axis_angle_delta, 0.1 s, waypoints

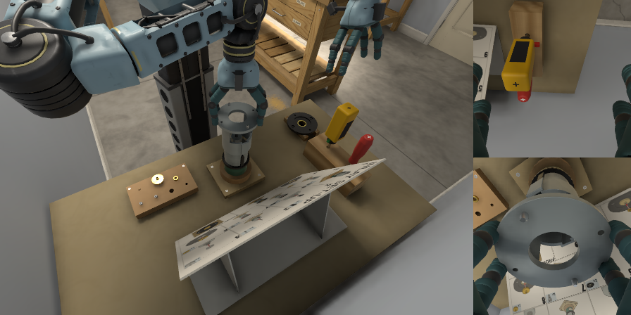R 338 -131 1067, 10 -10 -99, 67 74 0, 83, tips 19 -47 131, 19 52 132, -19 50 132, -19 -49 132. L 426 184 1122, 30 -4 -95, 15 99 0, 112, tips 19 66 131, 19 -66 131, -19 -66 131, -19 66 131. Base. Camera 631 -408 1442, -43 42 -80, 67 74 2

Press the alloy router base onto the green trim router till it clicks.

right position: 0.0 0.1 -0.2; rotation: 0.96 0.06 0.28 0.1; gripper: 6.8; thumb: -0.1 3.4 -0.5; index: 0.1 -5.4 -1.1; middle: 0.1 -5.4 -1.2; ring: 0.1 5.1 -1.1
left position: 0.0 0.0 0.0; rotation: -0.68 -0.19 0.70 0.4; index: 0.0 0.0 0.0
base: 0.0 0.0 0.0
